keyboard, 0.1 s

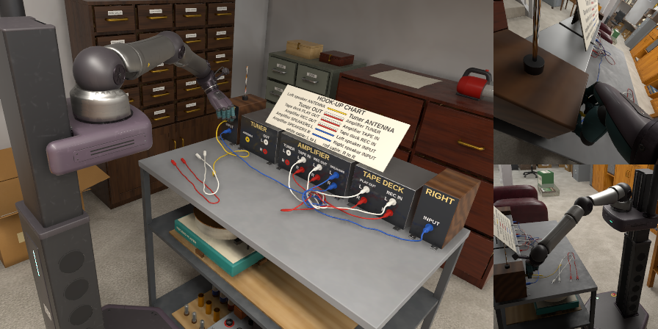R -42 603 1534, 14 98 13, 67 0 -75, 0, tips 13 37 105, 18 56 109, 6 45 63, -10 43 56, -22 42 51. Base. Camera 697, 3 46 89, 100 -6 0

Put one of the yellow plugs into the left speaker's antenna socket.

> thumb -1 -5 2 index -1 5 2
